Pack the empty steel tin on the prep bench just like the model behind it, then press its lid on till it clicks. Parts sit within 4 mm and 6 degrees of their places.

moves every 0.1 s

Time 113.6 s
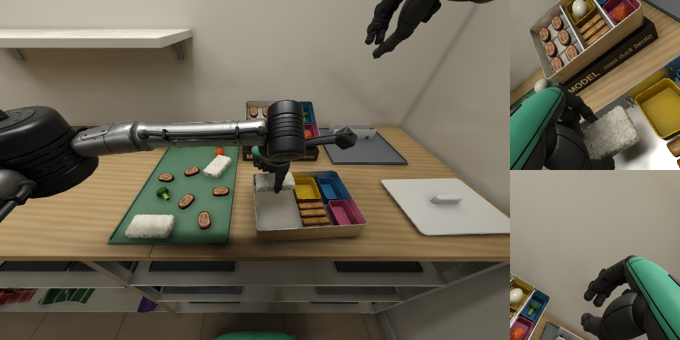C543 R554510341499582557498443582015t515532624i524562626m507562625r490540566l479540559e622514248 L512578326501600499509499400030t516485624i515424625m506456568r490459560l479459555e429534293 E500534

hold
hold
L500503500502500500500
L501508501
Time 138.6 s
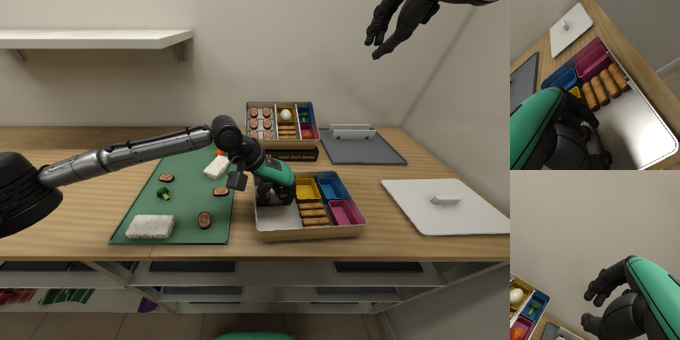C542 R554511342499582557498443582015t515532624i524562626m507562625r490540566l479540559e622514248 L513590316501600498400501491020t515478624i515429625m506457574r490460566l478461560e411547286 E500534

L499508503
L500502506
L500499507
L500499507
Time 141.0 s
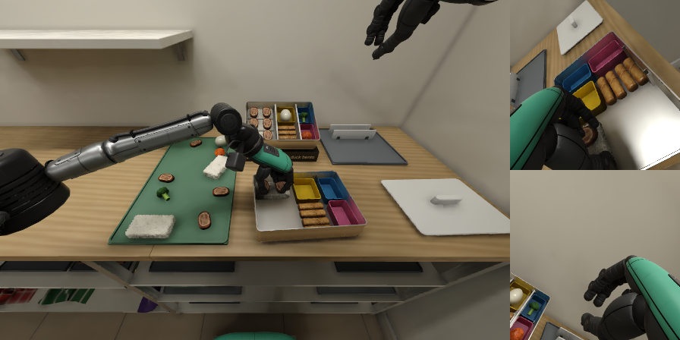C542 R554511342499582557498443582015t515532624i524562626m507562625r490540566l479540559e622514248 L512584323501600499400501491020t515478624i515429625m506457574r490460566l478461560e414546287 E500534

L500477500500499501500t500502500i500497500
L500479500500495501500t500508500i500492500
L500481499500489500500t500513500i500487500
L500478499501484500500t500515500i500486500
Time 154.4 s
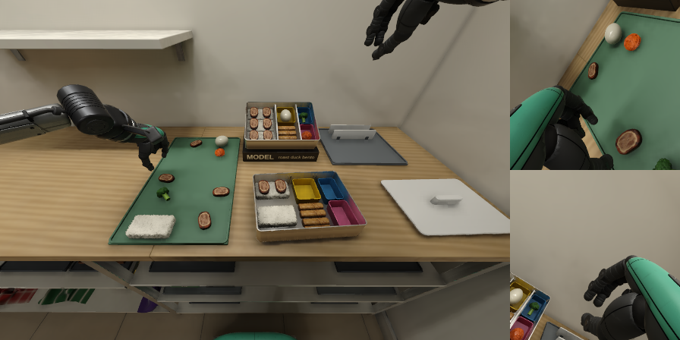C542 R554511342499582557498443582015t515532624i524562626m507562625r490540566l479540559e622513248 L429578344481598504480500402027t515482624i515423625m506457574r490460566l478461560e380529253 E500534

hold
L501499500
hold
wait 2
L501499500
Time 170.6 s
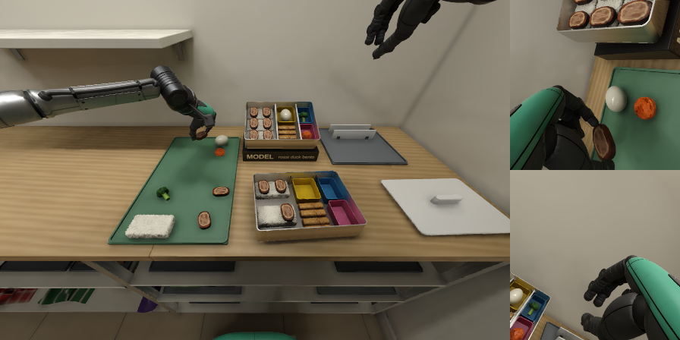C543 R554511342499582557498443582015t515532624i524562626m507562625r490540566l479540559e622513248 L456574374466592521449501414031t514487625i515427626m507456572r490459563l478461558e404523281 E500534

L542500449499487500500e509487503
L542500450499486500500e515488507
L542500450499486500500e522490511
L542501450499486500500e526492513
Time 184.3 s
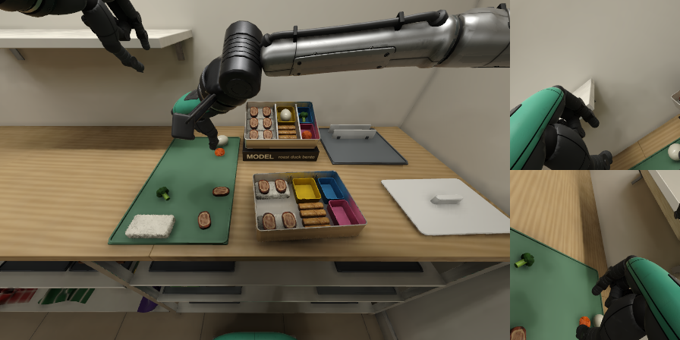C543 R466556330496595532409483538027t515517625i515576626m506544575r490541566l478539559e573505288 L447512341504583555498555417021t516478624i515428626m506457574r490460566l479461560e380519249 E500534

R442532493503481491500 L490488505504492500500
R443533493504482492500 L495495502
R448532494504483493500e448521507
R456531495504485494500e456525504
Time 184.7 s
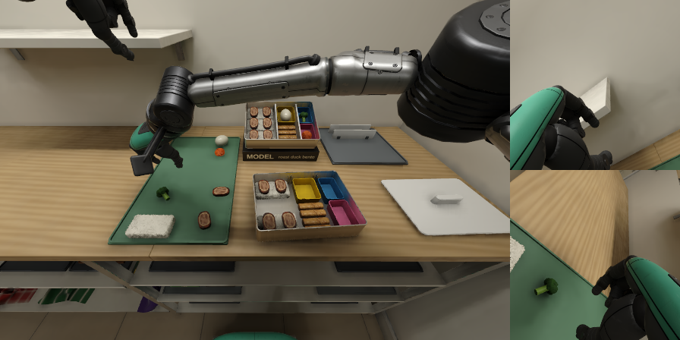C543 R444569327499594535401494513027t515517625i515576626m506544575r490541566l478539559e550512293 L444509342500582558504558419021t516478624i515428626m506457574r490460566l479461560e380518249 E500534

R469527496504488495500e468533505
R481523497503491496500e482532504
R492517499502495498500e492523503
R497507501
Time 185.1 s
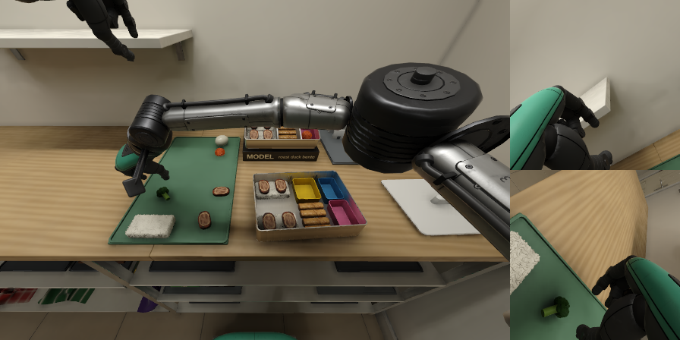C543 R434579325499592539400500499027t515517625i515576626m506544575r490541566l478539559e541524294 L444509342500582558503558419021t516478624i515428626m506457574r490460566l479461560e380518249 E500534

hold
hold
R501500499
R501506499500498501500e505510502
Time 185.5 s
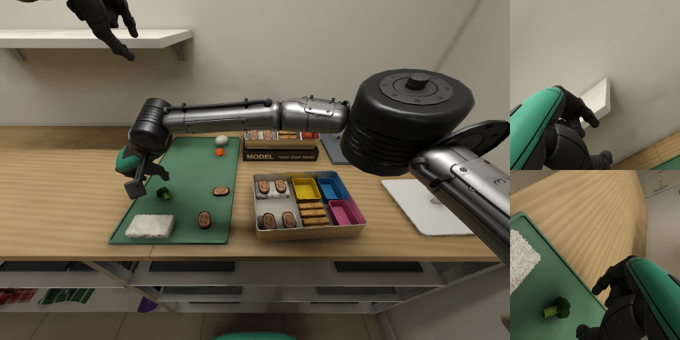C543 R434580325499592539400499499027t515517625i515576626m506544575r490541566l478539559e541524294 L444509342500581558503558419021t516478624i515428626m506457574r490460566l479461560e380518250 E500534

R501513498500497501500e505523504
R501522498e504531503
R501527499e501535502
R500525500e501531500
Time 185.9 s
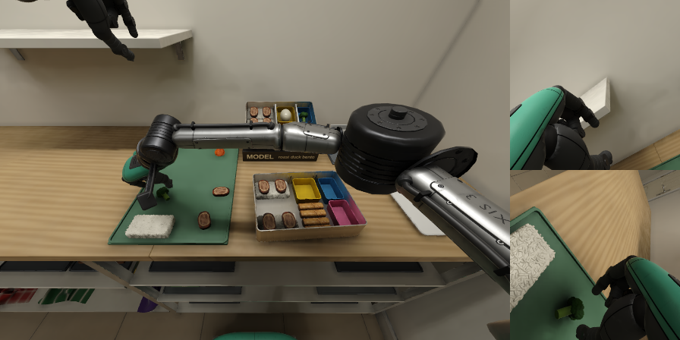C543 R434587325497592539400498496027t515517625i515576626m506544575r490541566l478539559e542535295 L444509342500581558503558419021t516478624i515428626m506457574r490460566l479461560e380518249 E500534

R500521500
R500510500
hold
hold
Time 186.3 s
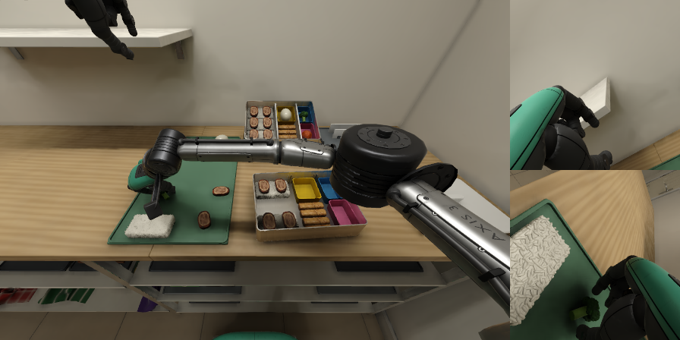C543 R434592325497592539400498496027t515517625i515576626m506544575r490541566l478539559e542541295 L444509342500582558503558419021t516478624i515428626m506457574r490460566l479461560e380518249 E500534

hold
Rt500506500i500494500
hold
Ri500494500
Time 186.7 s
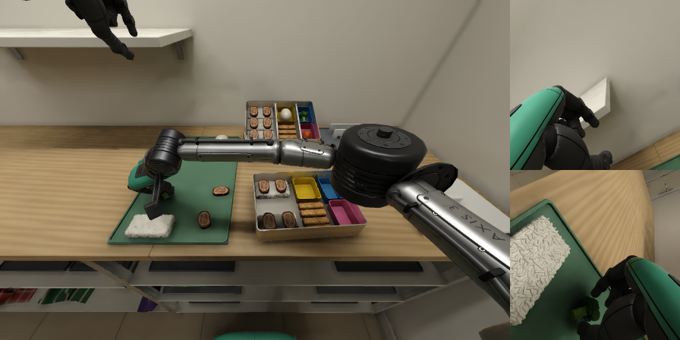C543 R434592325497592539400498496020t515522625i515571626m506544575r490541566l478539559e542541295 L444509342500582558503558419021t516478624i515428626m506457574r490460566l479461560e380518249 E500534

Rt500505500i500494500
Rt500505500i500494500
Rt500505500i500493500
Rt500503499i500495499m500500499
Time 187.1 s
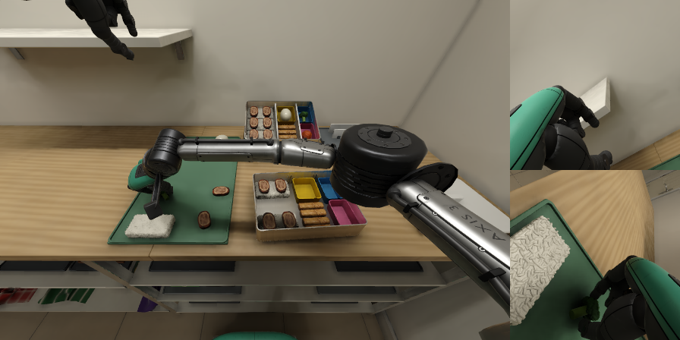C543 R434592325497592539400498496016t515525625i515568626m506544575r490541566l478539559e542540295 L444509342500582558503558419021t516478624i515428626m506457574r490460566l479461560e380518250 E500534

Rt500504498m500500497r500500498l501501499
Rr500500497l501501498
Rt500504499m500500497
Rm500500497r500500497l500500498
hold
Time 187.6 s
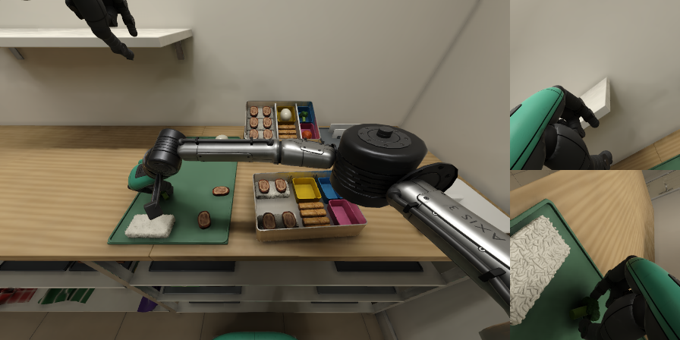C543 R434592325497592539400498496016t515524624i515567626m506544571r490541563l479539557e542540295 L444509342500582558503558419021t516478624i515428626m506457574r490460566l479461560e380518249 E500534

hold
R500494500
R500487500
R500479500
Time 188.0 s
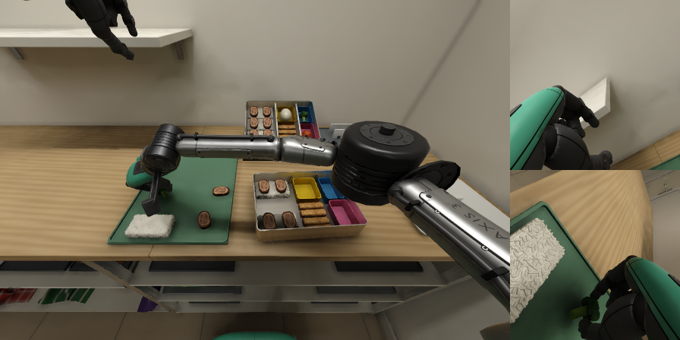C543 R434589325497592539400498496016t515524624i515567626m506544569r490541562l479539556e542539295 L444509342500582558503558419021t516478624i515428626m506457574r490460566l479461560e380518249 E500534

R500474500
R500473500
R501474500
R508478500499502499500
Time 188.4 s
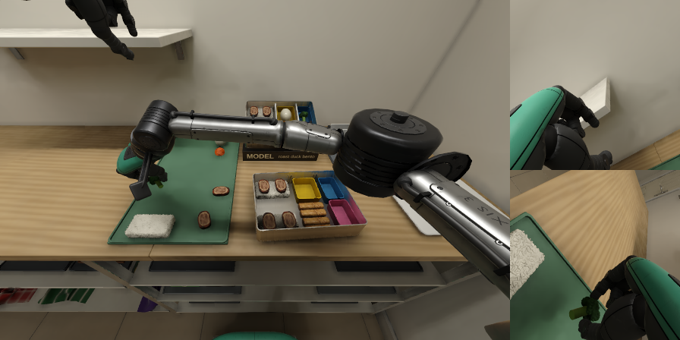C543 R434579325497592539400498497016t515524624i515567626m506544569r490541562l479539556e543535295 L444509342500582558503558419021t516478624i515428626m506457574r490460566l479461560e380518249 E500534

R518480501500504500500
R532486501500506500500e530489503
R545491502500507500500e542490502
R555496503500508500500e550494500
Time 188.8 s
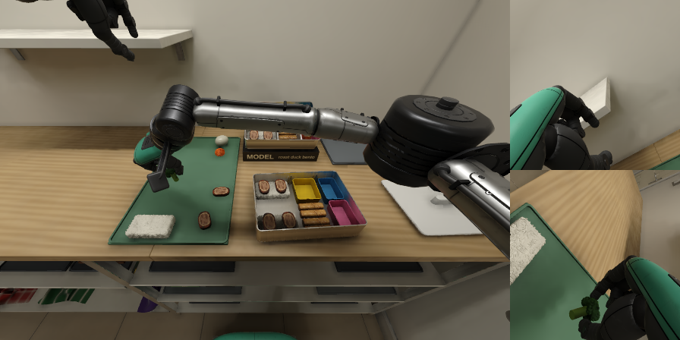C542 R449574326501592540400498505016t515524624i515567626m506544569r490541562l479539556e554532297 L444509342500582558503558419021t516478624i515428626m506457574r490460566l479461560e380518250 E500534

R561499503499509500500e556497496
R564501503499509499500
R564500503499509499500
R564501502499509499500
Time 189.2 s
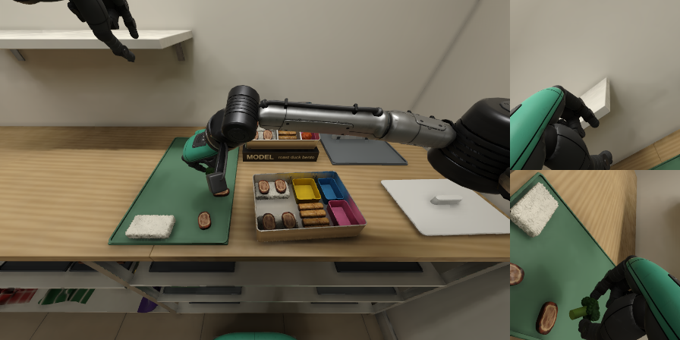C542 R475574327505592539402498518016t515524624i515567626m506544569r490541562l479539556e577531294 L444509342500582558503558419021t516478624i515428626m506457574r490460566l479461560e380518249 E500534

R564501502500510499500
R564501502500510499500e550499475
R564501503499510500500e550500470
R564500503499509500500e547500466
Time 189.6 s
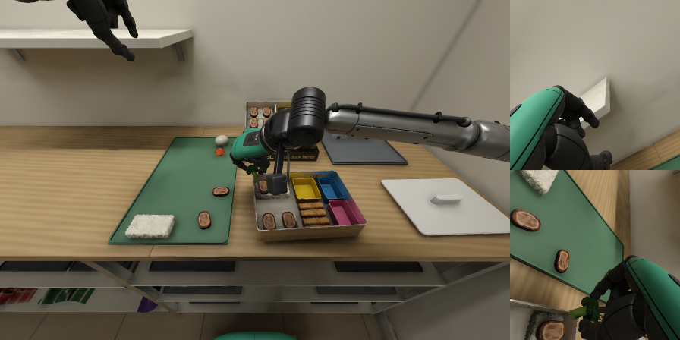C543 R501574329510592538405498531016t515524624i515567626m506544569r490541562l479539556e598532284 L444509342500582558503558419021t516478624i515428626m506457574r490460566l479461560e380518249 E500534

R565500503499509499500
R565500503499510499500
R564501503499510499500
R563501502500509499500
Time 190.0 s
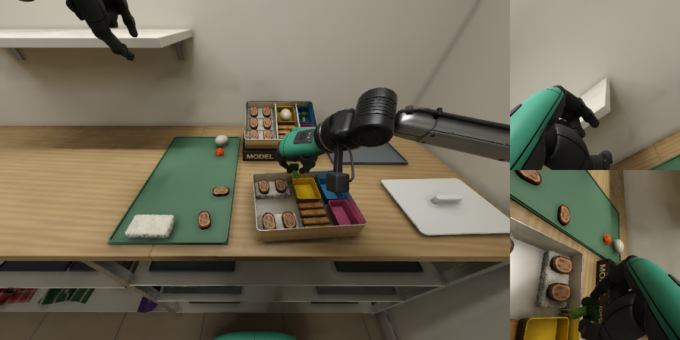C543 R527574330516592536410499543016t515524624i515567626m506544569r490541562l479539556e615533267 L444509342500582558503558419021t516478624i515428626m506457574r490460566l479461560e380518249 E500534

R561502502500509499500
R554504502500508500500
R545507502500507500500
R532511502499505499500
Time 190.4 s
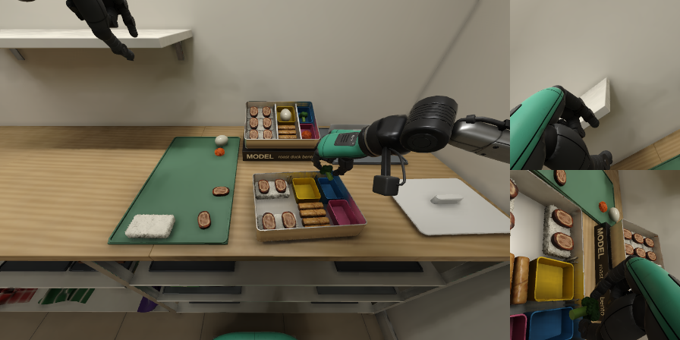C543 R549576331520592534415499553016t515524624i515567626m506544569r490541562l479539556e624535251 L444509342500582558503558419021t516478624i515428626m506457574r490460566l479461560e380518250 E500534

R520512502499504499500
R509508501
R503504500
hold
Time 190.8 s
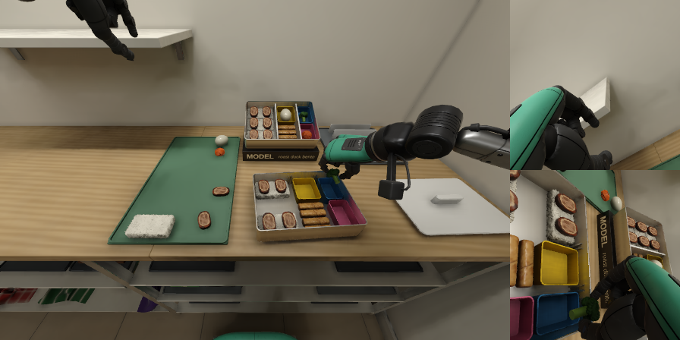C543 R552579331521592533417500555016t515524624i515567626m506544569r490541562l479539556e626535247 L444509342500582558503558419021t516478624i515428626m506457574r490460566l479461560e380518249 E500534

hold
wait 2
R500505499
R500511498501500500500
R500516498
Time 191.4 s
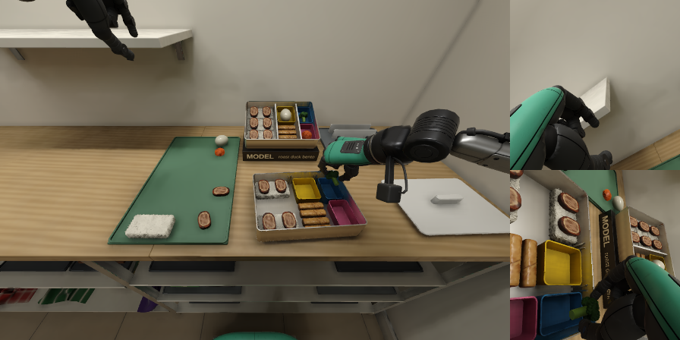C543 R552581331521592533417499555016t515524624i515567626m506544569r490541562l479539556e626536247 L444509342500582558503558419021t516478624i515428626m506457574r490460566l479461560e380518249 E500534

R500517499
R501515500501500500500
R500511500t500503500
R500506499t500501500i500499500
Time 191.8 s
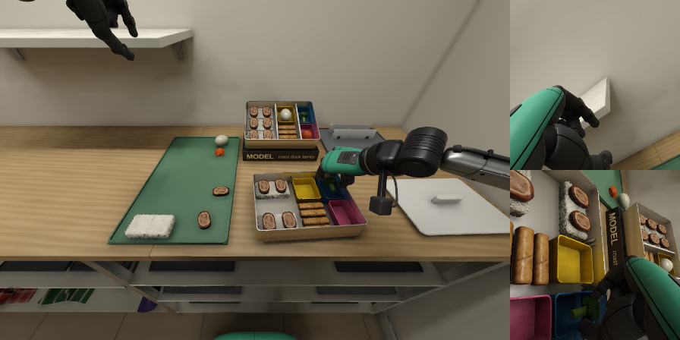C543 R552587331521592534417499555016t515524624i515567626m506544569r490541562l479539556e626537247 L444509342500582558503558419021t516478624i515428626m506457574r490460566l479461560e380518249 E500534

Rt500499500i500501500
Rt500499500i500502500
Rt500498500i500502500
Rt500498500i500504500m500500501r500500501
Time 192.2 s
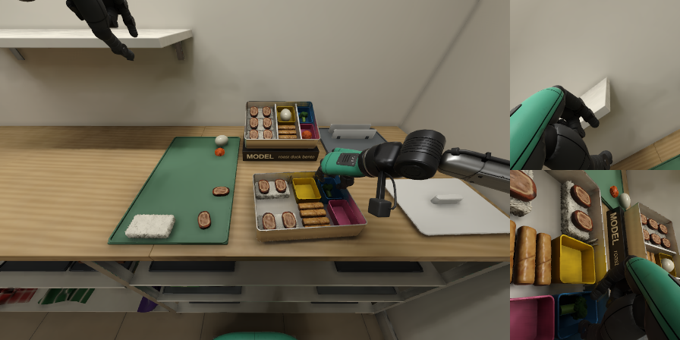C543 R552588331521592534417499555018t515523624i515569626m506544569r490541562l479539556e626538247 L444509342500582558503558419021t516478624i515428626m506457574r490460566l479461560e380518250 E500534

Rt500499500m500500502r500500502l500500502
Rt500501500i500502500m500499503
Rt500501500m500500502r500500502
Ri500499499m500500502r500500502l500500502
Rm500500502r500500502
hold
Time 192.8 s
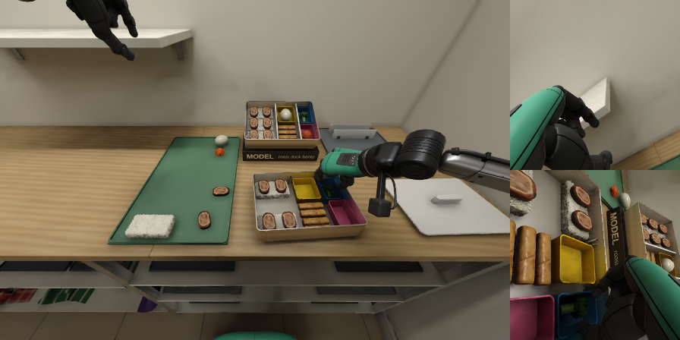C543 R552588331521592534417499555019t515523624i515571625m507543573r490540565l478539559e626537247 L444509342500582558503558419021t516478624i515428626m506457574r490460566l479461560e380518250 E500534

hold
R500493500l501500500e501495499
R500485500
R500477500
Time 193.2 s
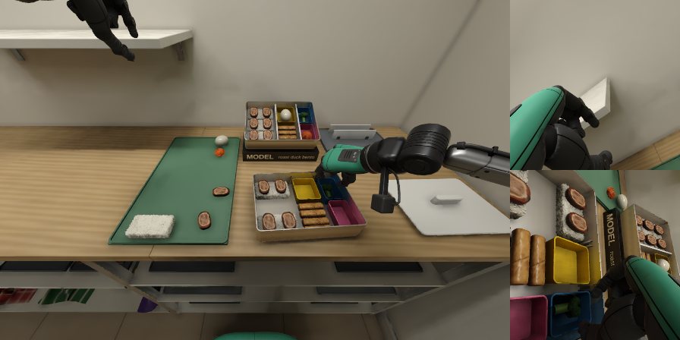C542 R552584331521592534417499555019t515523624i515571625m507543574r490541566l479539559e626536247 L444509342500582558503558419021t516478624i515428626m506457574r490460566l479461560e380518250 E500534

R499476499499501500500t500497500i500503500
R492476498498503501500t500491500i500509500
R482480496497506502500t500486500i500514500
R468485493495509503500t500485500i500514500 L500500500
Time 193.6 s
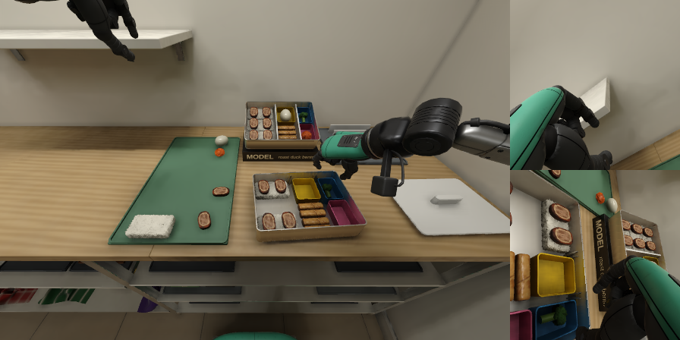C542 R548575330521593530420499560035t515513625i515582625m507543574r490541566l479539559e625534250 L444509342500582558503558419021t516478624i515428626m506457574r490460566l479461560e380518250 E500534

R456491491494511504500t500490500e482493538
R446495488494513505500e477492544
R440498487494514506500e469494549
R438499486494514507500e463495549
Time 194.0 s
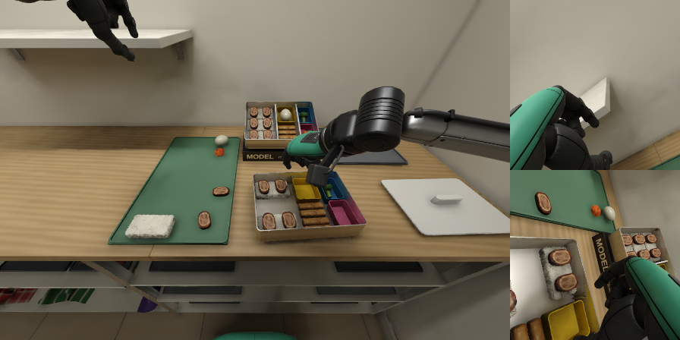C543 R525574324519597517432500574045t515505625i515588625m507543574r490541566l479539559e616532267 L444509342499582558503558419021t516478624i515428626m506457574r490460566l479461560e380518250 E500534

R438499486494515508500e457495547
R438498485494515508500e453494543
R438499485495515508500
R438500485496515508500
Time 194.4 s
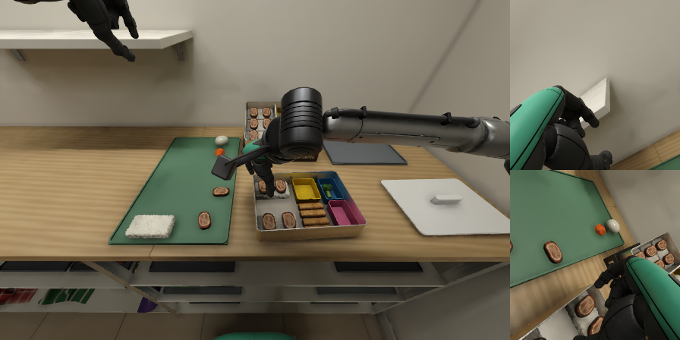C542 R500574317511599506449500586046t515505625i515588625m507543574r490541566l479539559e596530285 L444509342499582558503558419021t516478624i515428626m506457574r490460566l479461560e380518250 E500534

R439500485496515509500
R439500485496514510500e443501523
R439499484497514510500e441498517
R439499484497515509500
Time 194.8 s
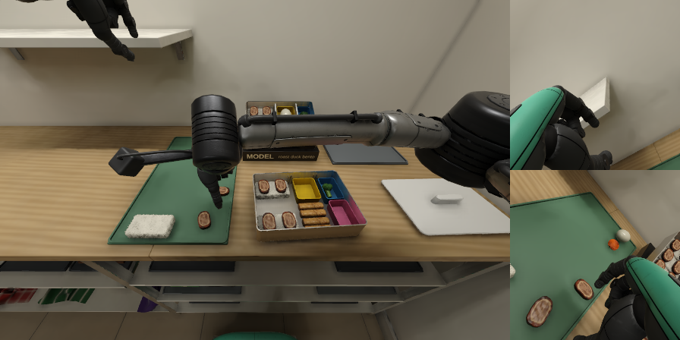C543 R474574310498600499468500595046t515505625i515588625m507543574r490541566l479539559e572530295 L444509342499582558503558418021t516478624i515428626m506457574r490460566l479461560e380518250 E500534

R439499484498515509500
R440501484498514510500
R442501484499514510500e444496497
R449503486499513509500e450488493
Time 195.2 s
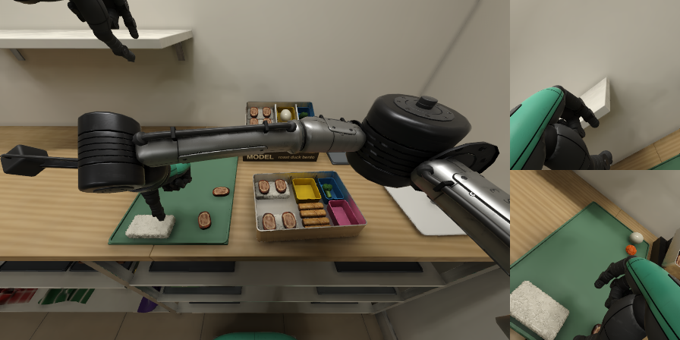C543 R449574304485599497489501599046t515505625i515588625m507543574r490541566l479539559e547531296 L444509342499582558503558418021t516478624i515428626m506457574r490460566l479461560e380518249 E500534

R458506488500510508500e458492491
R470510492500508506500
R482513495500506504500
R492509498500503503500
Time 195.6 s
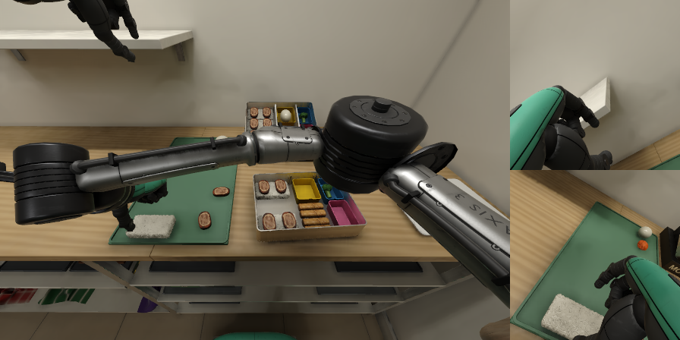C542 R438579301478598499500501600046t515505625i515588625m507543574r490541566l479539559e533530293 L444509342500582558503558419021t516478624i515428626m506457574r490460566l479461560e380518250 E500534

hold
hold
hold
R501506498501500499500
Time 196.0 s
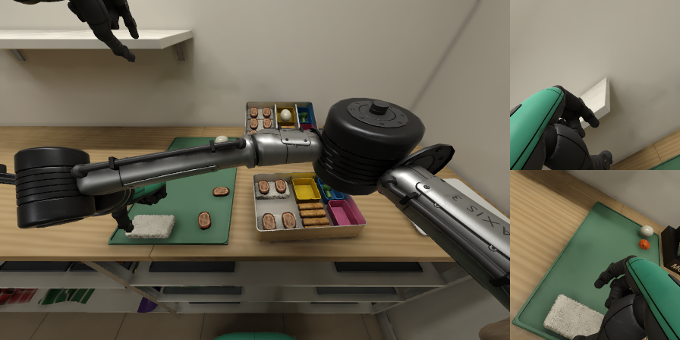C542 R438579301477597499499501600046t515505625i515588625m507543574r490541566l479539559e533531293 L444509342500582558503558419021t516478624i515428626m506457574r490460566l479461560e380518250 E500534

R501513497502500499500
R501518498
R500520499e499515500
R500522500e499523500
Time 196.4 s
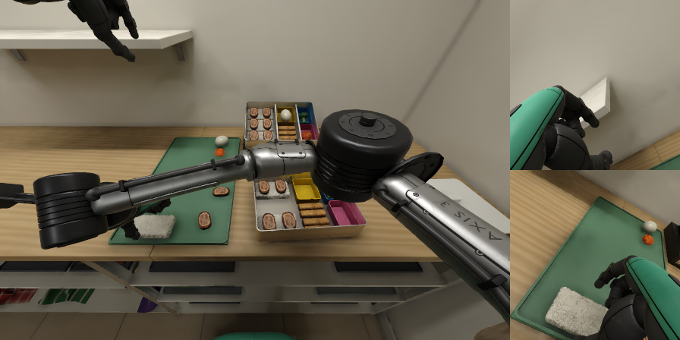C542 R438586300478598500499499600046t515505625i515588625m507543574r490541566l479539559e533535293 L444509342500582558503558419021t516478624i515428626m506457574r490460566l479461560e380518250 E500534

R500521500e499526499
R501516500e500522499
R500511500e501515499
R500506499500500500500e499509499
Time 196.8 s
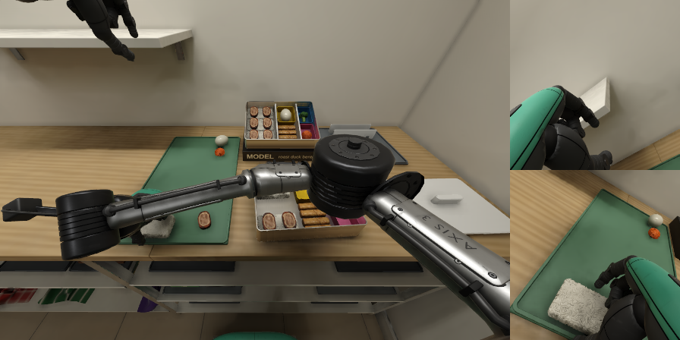C543 R438592300478598500500499600046t515505625i515588625m507543574r490541566l479539559e533543292 L444509342500582558503558419021t516478624i515428626m506457574r490460566l479461560e380518249 E500534

hold
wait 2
Rt500505500i500494500
hold
Ri500494500
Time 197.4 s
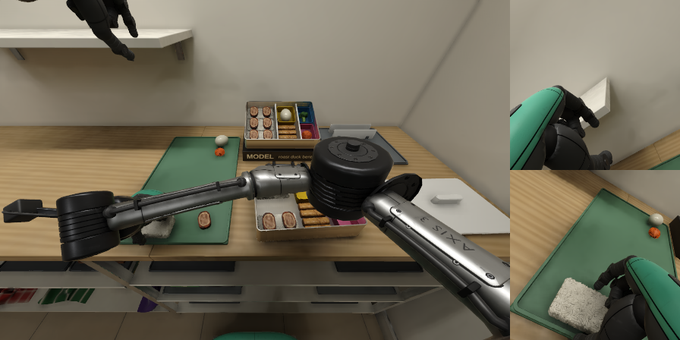C543 R438593300478598500500499600040t515508625i515583625m507543574r490541566l479539559e533544292 L444509342500582558503558419021t516478624i515428626m506457574r490460566l479461560e380518250 E500534

Rt500504500i500494500
Ri500495500
Rt500503500i500499500
Rt500503500i500501500
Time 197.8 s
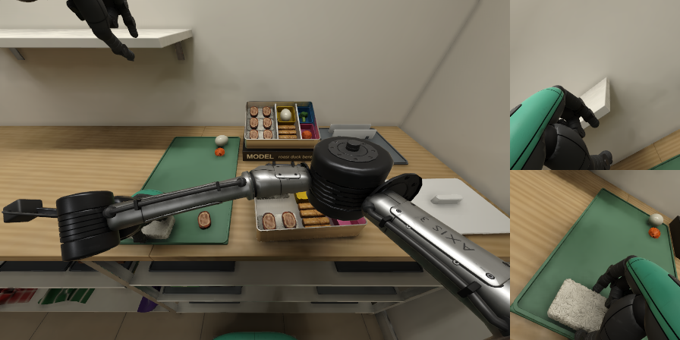C543 R438592300478598500500499600035t515512625i515580625m507543574r490541566l479539559e533544292 L444509342500582558503558419021t516478624i515428626m506457574r490460566l479461560e380518250 E500534

Rt500501500i500497500
Rt500503500i500495500m500500498r500500498l500500498
Ri500494500m500500497r500500497
Rt500504500m500500497l500500497
Rt500505500m500500497r500500497
Rr500501498l500501498
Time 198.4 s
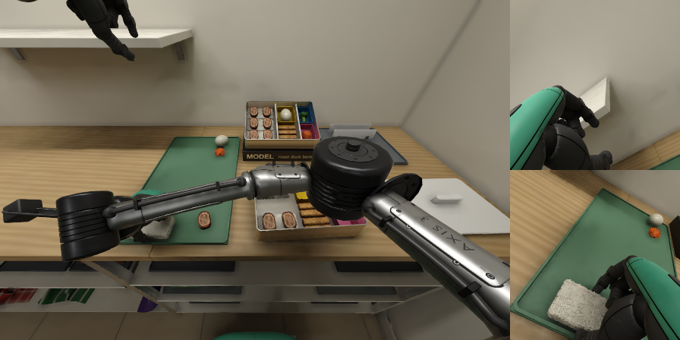C543 R438592300478598500500499600033t515513625i515577625m507543570r490540562l479539556e533544292 L444509342500582558503558419021t516478624i515428626m506457574r490460566l479461560e380518250 E500534

Ri501496500m500501498r500501498
hold
R500497500
R500491500
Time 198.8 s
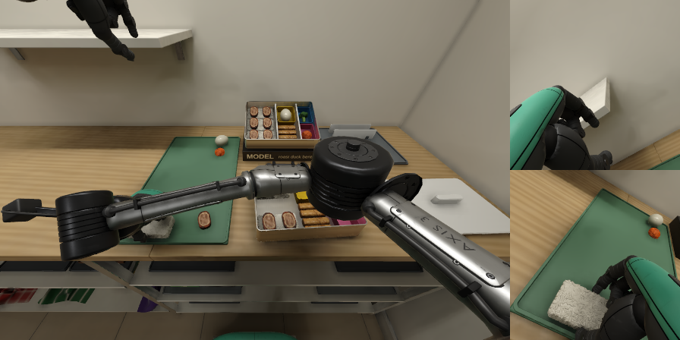C543 R438592300478598500500500600032t515513625i515577626m507544569r490541561l478540555e533544292 L444509342500582558503558419021t516478624i515428626m506457574r490460566l479461560e380518250 E500534

R500483500t501505499i500495499
R500476500499500500500
R500472500e499484501
R500473500e500476501
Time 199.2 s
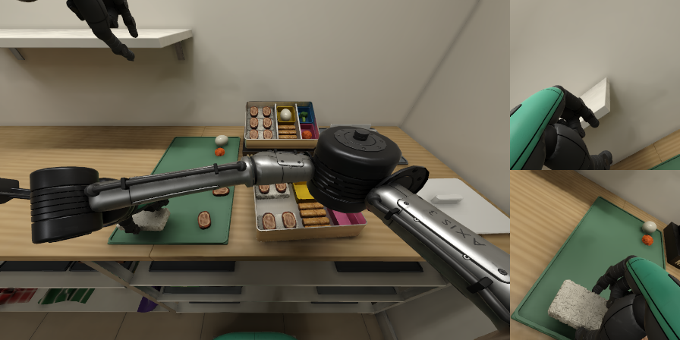C543 R438582300478598500500500600031t515514624i515576625m507544569r490541561l478540555e533540293 L444509342500582558503558419021t516478624i515428626m506457574r490460566l479461560e380518250 E500534

R504475501e504473502
R512479502e512473503
R524483505499499500500e525479506
R537488508e538488508
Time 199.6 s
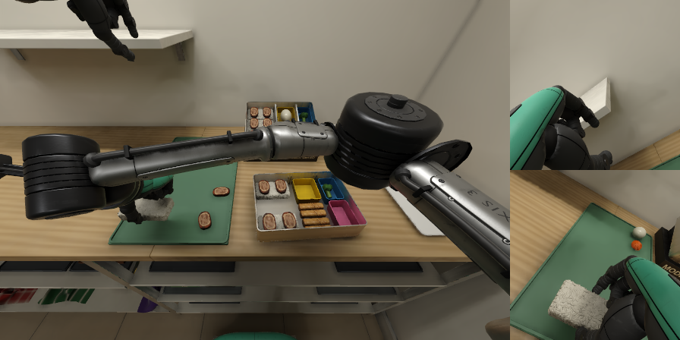C542 R444575302478598499499501600031t515514624i515576625m507544569r490541561l478540555e538530294 L444509342500581558503558419021t516478624i515428626m506457574r490460566l479461560e380518250 E500534

R549493511500498500500e549496508
R557496512e560501506
R561498513500498499500e564502501
R562500513499498499500e565511496
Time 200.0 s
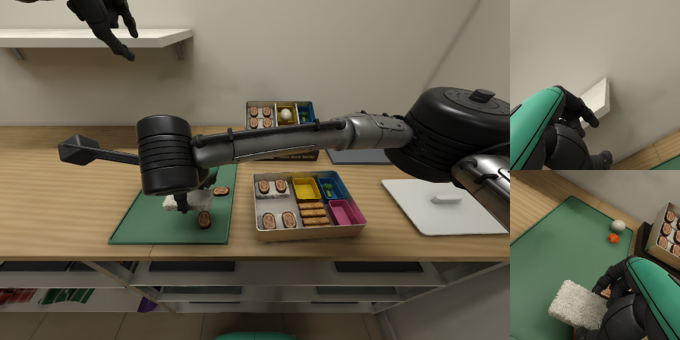C543 R468573307478598499496500600031t515514624i515576625m507544569r490541561l478540555e560529296 L444509342500582558503558419021t516478624i515428626m506457574r490460566l479461560e380518249 E500534

R562499513e566511489
R563500513499499500500e566509482
R562499513500498500500e564505475
R561501512e562504469
